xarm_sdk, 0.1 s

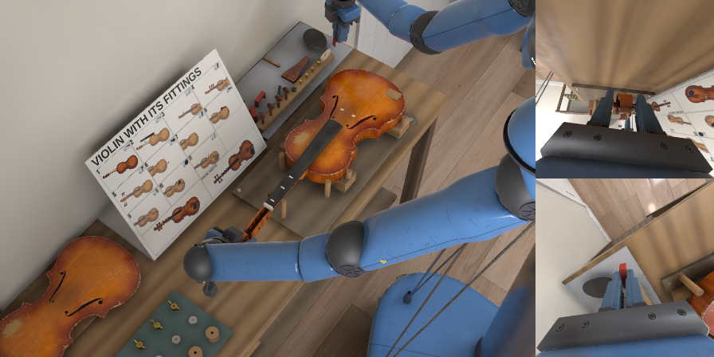R 469 -588 913, 0 0 -100, -69 72 0, 11. L 579 89 907, -16 -70 -70, 94 -32 10, 39. Base. Camera 309 904 2378, 14 -55 -82, -98 -22 -2
right.set_servo_cartesian([469.3, -587.7, 913.1, -179.8, -0.1, -136.2])
right.set_gripper_position(98)
left.set_servo_cartesian([578.9, 89.0, 907.2, 171.8, 45.2, 65.3])
left.set_gripper_position(349)
base.move(0.0, 0.0, 0.0)

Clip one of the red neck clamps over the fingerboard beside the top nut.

right.set_servo_cartesian([473.1, -555.5, 946.7, -180.2, 0.1, -139.7])
right.set_gripper_position(2)
left.set_servo_cartesian([578.6, 89.2, 907.2, 172.0, 45.3, 65.5])
left.set_gripper_position(7)
base.move(-0.1, -0.1, 0.0)
